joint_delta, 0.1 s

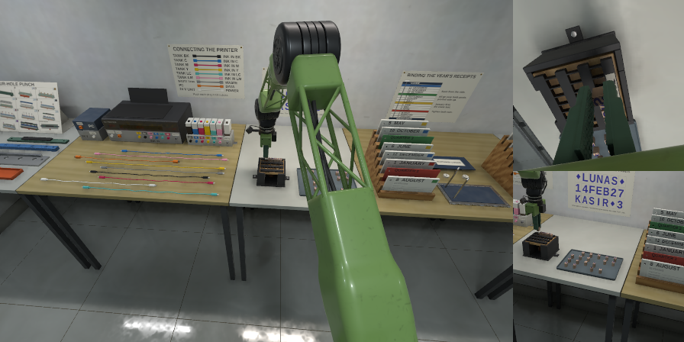R joints -14 50 85 -1 44 -75, 949 223 109, 0 -1 -100, 100 -1 0, 13. Torso joints 643. Base. Camera 25 201 794, 76 5 -64, 7 -100 0

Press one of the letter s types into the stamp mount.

R500503500500497500487
